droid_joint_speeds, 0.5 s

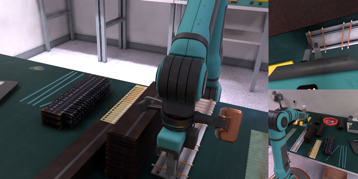R joints -1 8 110 0 62 -86, 700 13 27, 0 0 -100, -100 6 0, 10. Camera 1165 100 470, -82 -33 -47, -37 93 1

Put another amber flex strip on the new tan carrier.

[0.00, 0.00, 0.01, 0.00, -0.01, 0.00, 1.00]
